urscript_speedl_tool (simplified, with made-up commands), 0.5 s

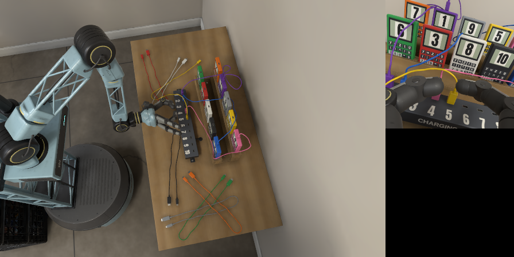R -88 1298 590, 97 5 26, 26 -20 -94, 16, tips 0 -21 158, 30 124 157, 0 19 160, -30 124 157. Base. Camera 1420, 0 94 35, 100 0 0

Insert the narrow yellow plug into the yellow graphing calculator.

speedl(in_tool([0.126, -0.076, 0.051, 0.24, -0.48, -1.09]), a=5)
rq_move(227)
set_thumb([0.000, 0.000, 0.000])
set_index([0.000, 0.000, 0.000])
set_middle([0.000, 0.000, 0.000])
set_ring([0.000, 0.000, 0.000])
set_base([0.000, 0.000, 0.000])
